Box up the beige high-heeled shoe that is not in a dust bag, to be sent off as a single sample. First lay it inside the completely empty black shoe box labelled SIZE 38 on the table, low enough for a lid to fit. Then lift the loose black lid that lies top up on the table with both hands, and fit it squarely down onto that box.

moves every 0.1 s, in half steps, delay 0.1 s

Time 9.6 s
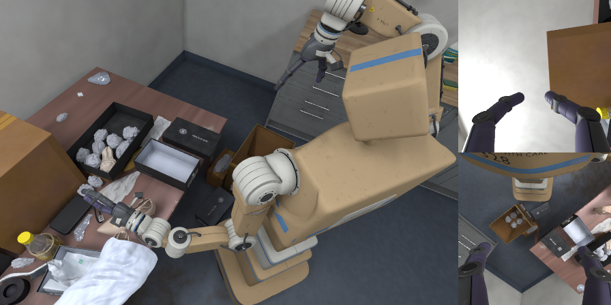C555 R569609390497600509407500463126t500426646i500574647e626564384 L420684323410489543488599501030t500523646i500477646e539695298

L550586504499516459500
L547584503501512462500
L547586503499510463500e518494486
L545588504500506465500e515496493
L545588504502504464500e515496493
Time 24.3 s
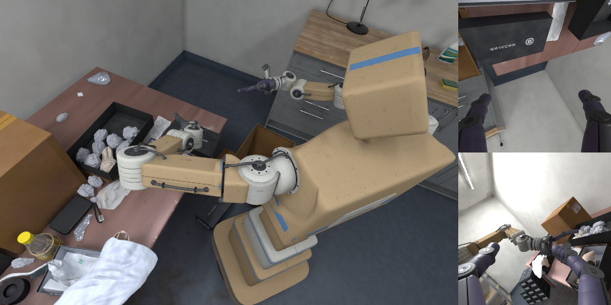C555 R539663440411489456464577553077t500439646i500532647e644650430 L487699422495562578413459527126t500574646i500426647e462630324

R485532526462528480500i500494500 L513462499469516499500
R484532529462528478500i500494500 L511456495464508494500e509444551
R484532529462528478500i500494500 L510456493463502490500e515442553
R484532529463526477500i500494500 L507458492466496487500e518446549
R483532530463526475500i500494500 L507458492467492484500e519456548
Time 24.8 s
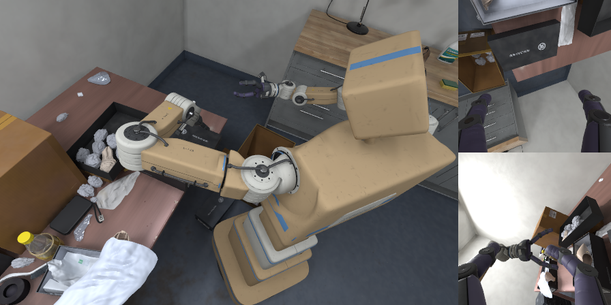C555 R534673449402496482491596526068t500439646i500523647e648651431 L490690421505582557415474545126t500574646i500426647e464616334

R483528530464526474500i500494500 L507460490468490483500
R482528528466524473500i500494500 L509462491470488483500
R484528527467522475500i500494500 L509466491472488482500
R492514517479516483500i500494500 L506476495482492488500
R500504504t500507500i500498499
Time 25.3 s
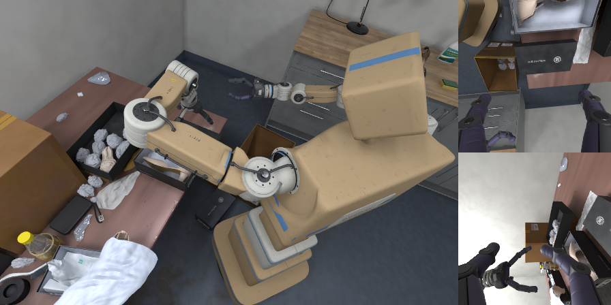C555 R528682458401515501515599494059t500439646i500515647e645649431 L491681418515592536408499540126t500574646i500426647e468609341

R504498498t500517500i500490496
Rt500511500i500497500
Rt500508500
Rt500505499
R503494497
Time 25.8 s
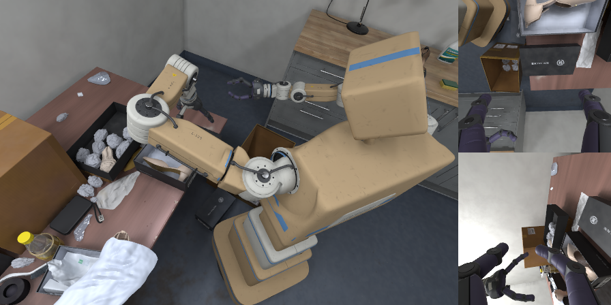C555 R528682458402517503517598493039t500454647i500510647e645648432 L491681418515593534408501540126t500574646i500426647e468609342

R505492496t500505500 L505498498
Rt500505500
Rt500505500
Rt500505500
Rt500505500
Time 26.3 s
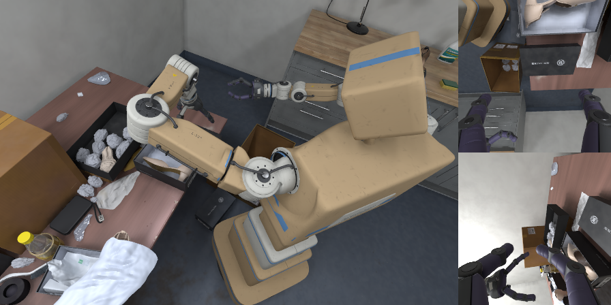C555 R528682458402517503517598493031t500462646i500510647e646648432 L491681418515593534408500540126t500574646i500426647e468609342

Rt500505500
R503498497t500505500
R503504497t500505500 L502502499e501512506
R504514498t500505500e497522497 L502512499e499530507
R504524498t500505500e497534497 L503526497e499544507
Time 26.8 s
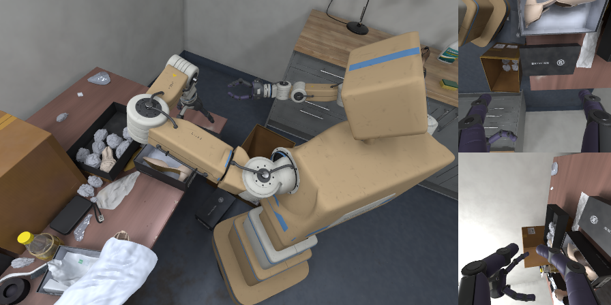C555 R528683458402517503517598493024t500469646i500510647e646650432 L491682418515593534408500539126t500574646i500426647e468612342

R504532498t500505500e497542499 L504534498e499552507
R504538498t500505500e496546500 L504540498e500556509
R504546498t500505500e495552498 L504548498e499562507
R504548498t500505500e494554496 L504550498e499564507
R504542498t500505500e495548498 L504542498e499556507
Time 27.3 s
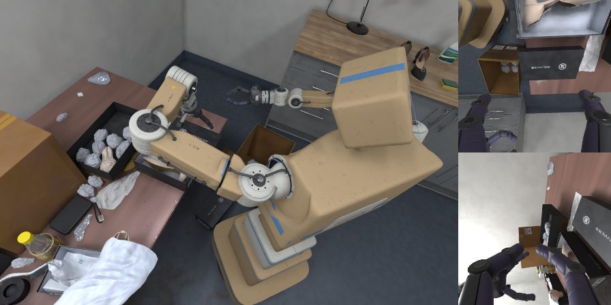C555 R528694458402517503517598493016t500477646i500510647e646663431 L491694418515593534408501540126t500574646i500426647e467627343

R504540498t500505500e496544500 L504536498e501550506
R504540498t500505500e496546500 L504538498e501550506
R504540498t500505500e496546500 L504542498e501552506
R504536498t500505500e496544500 L502538499e501548506
R504534498i500499499e496542502 L502534499e501546506
